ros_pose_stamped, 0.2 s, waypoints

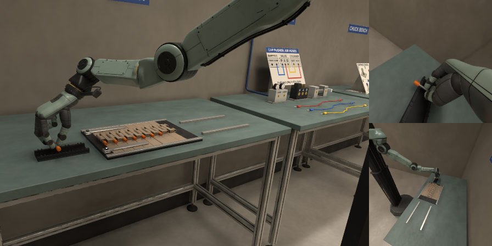R 759 213 46, 1 3 -100, 28 96 3, 2, tips 19 45 148, 31 65 150, 8 66 150, -13 50 70. Camera -80 638 403, 57 -76 -30, -79 -62 7
pose: {position: {x: 0.7589, y: 0.2128, z: 0.0462}, orientation: {x: 0.143, y: 0.990, z: 0.015, w: 0.000}}
gripper: {position: 0.0017}
thumb: {thumb_x: 0.0194, thumb_y: 0.0446, thumb_z: 0.1481}
index: {index_x: 0.0308, index_y: 0.0653, index_z: 0.1497}
middle: {middle_x: 0.0084, middle_y: 0.0656, middle_z: 0.1498}
ring: {ring_x: -0.0133, ring_y: 0.0497, ring_z: 0.0696}

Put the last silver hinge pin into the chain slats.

pose: {position: {x: 0.7586, y: 0.2128, z: 0.0467}, orientation: {x: 0.143, y: 0.990, z: 0.015, w: 0.000}}
gripper: {position: 0.0000}
thumb: {thumb_x: 0.0203, thumb_y: 0.0537, thumb_z: 0.1451}
index: {index_x: 0.0300, index_y: 0.0608, index_z: 0.1479}
middle: {middle_x: 0.0075, middle_y: 0.0610, middle_z: 0.1479}
ring: {ring_x: -0.0133, ring_y: 0.0503, ring_z: 0.0680}
